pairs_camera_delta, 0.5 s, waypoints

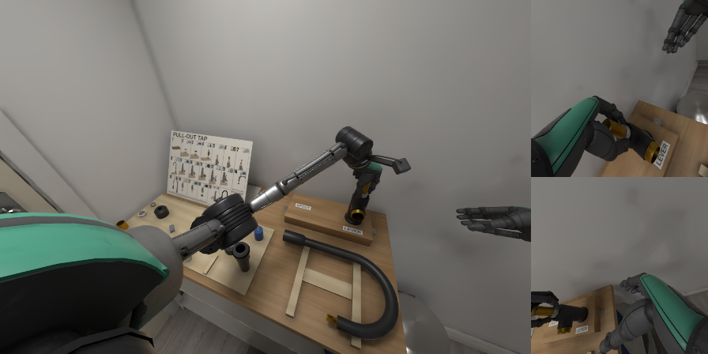R 502 105 437, -74 20 64, 63 -11 77, 96, tips 15 -12 123, 21 106 124, 4 106 125, -13 107 122, -28 104 102. L 307 46 556, 6 81 58, -81 38 -45, 24, tips 14 -27 124, 24 -64 125, 7 -66 125, -10 -43 56, -22 -42 51. Base. Head 32 31. Camera 1339, -5 -81 -59

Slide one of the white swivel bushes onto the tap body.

R: position x=+0 y=+0 z=+0 thumb thumb_x=+0 thumb_y=+0 thumb_z=+0 | L: position x=+0 y=+1 z=+0 rotation rx=-0.1 ry=+0.0 rz=+0.1 grip=+21 thumb thumb_x=+1 thumb_y=+11 thumb_z=+0 index index_x=+0 index_y=-13 index_z=+0 middle middle_x=+0 middle_y=-13 middle_z=+0 ring ring_x=+0 ring_y=+0 ring_z=+3 little little_x=+1 little_y=+2 little_z=+3 | base forward=+0 left=+0 turn_left=+0.0
